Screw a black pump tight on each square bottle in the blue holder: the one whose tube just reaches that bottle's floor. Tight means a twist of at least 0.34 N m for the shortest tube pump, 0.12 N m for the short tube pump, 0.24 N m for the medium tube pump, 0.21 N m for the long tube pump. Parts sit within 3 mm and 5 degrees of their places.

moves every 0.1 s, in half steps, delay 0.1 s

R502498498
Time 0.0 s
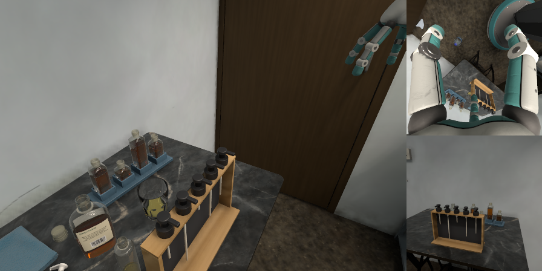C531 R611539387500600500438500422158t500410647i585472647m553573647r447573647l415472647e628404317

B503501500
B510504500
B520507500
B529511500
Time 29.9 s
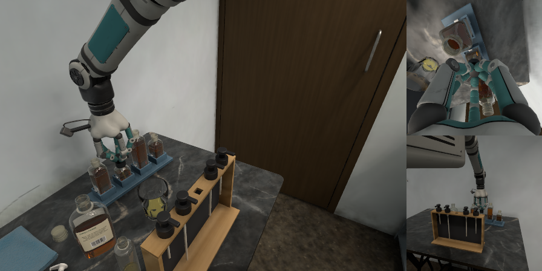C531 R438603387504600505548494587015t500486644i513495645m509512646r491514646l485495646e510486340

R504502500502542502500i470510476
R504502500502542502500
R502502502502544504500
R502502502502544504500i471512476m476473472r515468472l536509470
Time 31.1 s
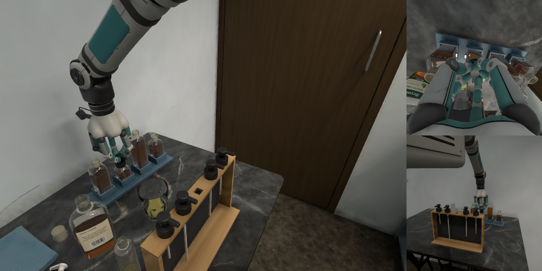C531 R438603387503600505599496510015t500486644i512491645m514508645r501516644l486500646e510486340

R504500504502538500500t501522486i474522476m469480473r501462474l538495471
R502500504504532500500t501522485i475524476m469481473r499462474l538494471
R504500502502520500500t502522485i476525476m468482473r498461474l539492471
R504500502502510500500t502522485m468483474r496460474l539490471
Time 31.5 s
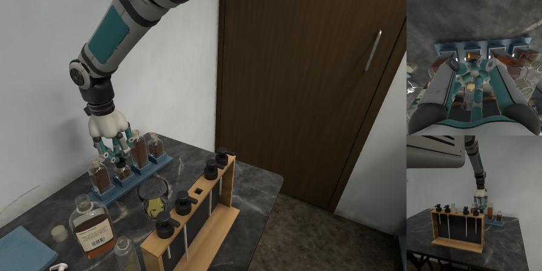C531 R438603388504600505599497490015t500486645i511490644m514507645r502516643l485500646e510486340

Rt502522485i477526476l540489470
Rt502522485i478527476m468484474l540488470
R504500502502504500500t502522485i478528476m467484474l540487470
R504500502502514500500t502523484m466484473l541485469
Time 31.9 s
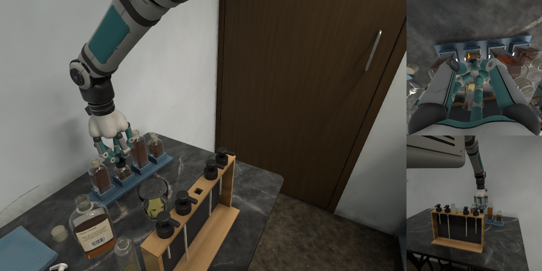C531 R438603388504600505599497489015t500486645i511491644m514507645r502516643l485500646e510486340

R504500502502522502500t503523484i478529475m466485473r495461475l541484469
R504500502502518502500t503523484i478530475m465485473l541483469
Rt503523484r494461476
Rt503523484m464486472
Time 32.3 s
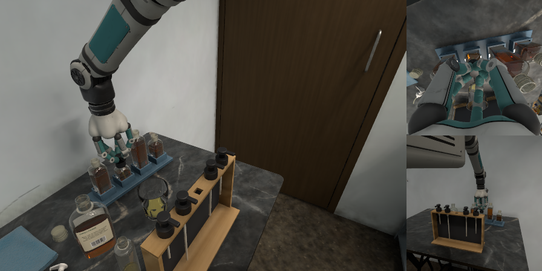C531 R438603388503600505598498480014t500486645i511491644m514507645r504516642l485501646e510486340

Rt503522485r493461477
R504500502500500498500t503520487i480528478m464488474r492464480l539483472
R504500500500474498500t503514491i485523485m470492482r490472488l531485481
R504498500500444496500t503510494i490519490m476496488r488478493l525488487
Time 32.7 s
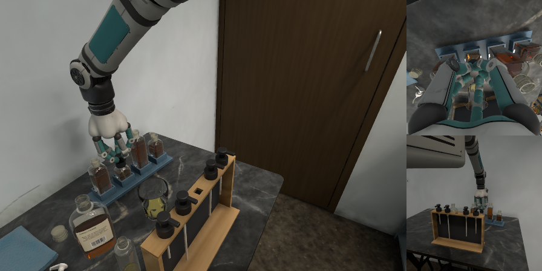C531 R438603388504600505599497488014t500486645i512492644m513508645r502516643l484500646e511486340

R504498500498424496500t502507496i493515493m480497491r489482495l521490490
R504498498498414494500t502506497i495512495m485498494r492486497l518494492
R504498498498414496500t501505498i497510497m488498496r494489498l516496494
R504496498498420496500t501505498i498507498m492498497r496491498l514499494
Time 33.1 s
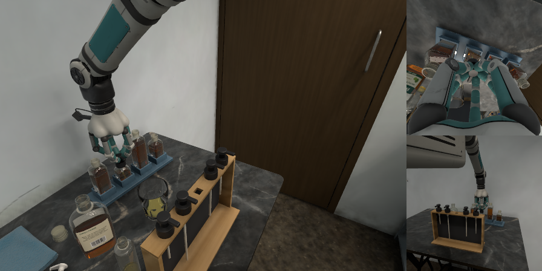C531 R438602388504600505592494539015t500484646i513496645m508512646r493514645l483494647e511486340

R506494498498436496500t501504498i498503498m496497497r497493498l512501494
R504494498498452498500t501504498i497500499m498496498r498495498l510504495
R504494498500474498500t501504498i497498499m499496498r499496499l508507496
R504494498500492500500t501503499i496496499m500495498r500497499l506508496
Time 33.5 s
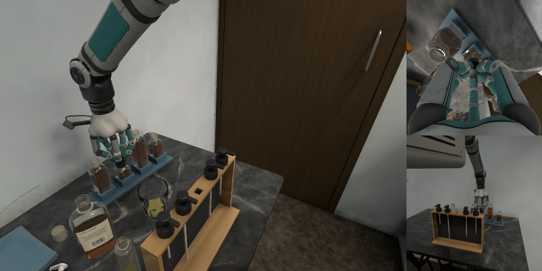C531 R438602388504600505567493574017t500483646i516499646m507515646r489512646l486490647e510485340

R504496500500512502500t501503499i496495499m501495498r501498499l506509496
R504498500500528502500t501503499i495494499m501494498
R502500500502532502500r501499499l505508496
R502500500502524502500r500498499
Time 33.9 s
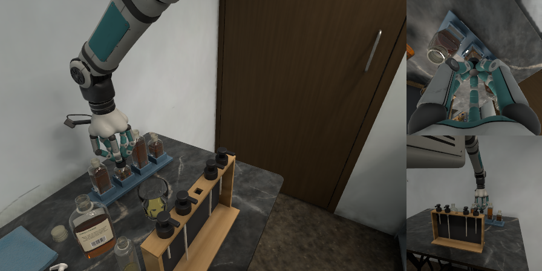C531 R438602388504600505578494562018t500483646i516496646m510513647r490514646l485493647e510485340

R502500500500514500500
hold
R504500500500500500500l506505497
R504500500
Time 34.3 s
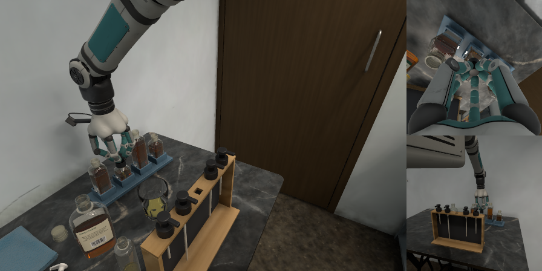C531 R438602388504600505582494557018t500483646i516495646m510513647r491515646l484494647e510485340

hold
Rt500502499i497499499m499497499l504504498
Rt500501500i499500500m500499500r500499500l501501499
R504496500t500499500i501500500m500501500r500501500l499500500
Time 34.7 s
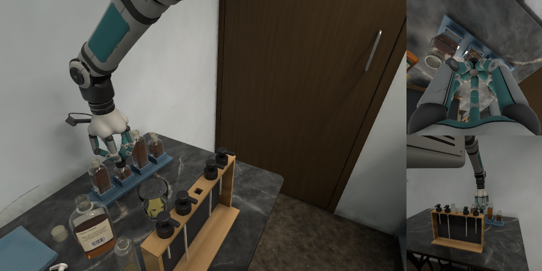C531 R438602388504600505582494557018t500483646i516495646m510514647r491515646l484494647e510485340

R504486500r499501500
R502476500t500499500i501499500m501501500l499500500
R502464502t500499500i501499500r499501500
R502462502m502501500r498501500l498499499
